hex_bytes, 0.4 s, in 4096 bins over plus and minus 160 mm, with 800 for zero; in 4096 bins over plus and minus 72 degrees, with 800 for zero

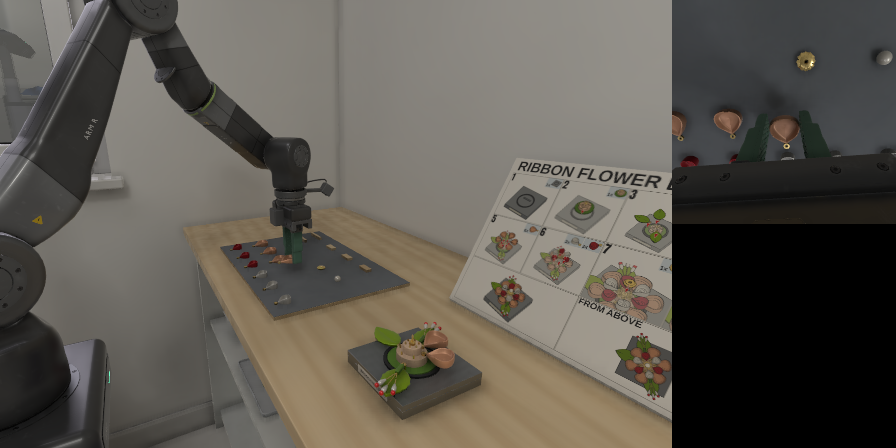R -101 301 831, 0 100 0, 50 0 -86, 32. Base. Camera 346, 0 27 96, 100 1 0

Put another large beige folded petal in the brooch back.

80D91B6CA80B7FD7B9BB8800800800
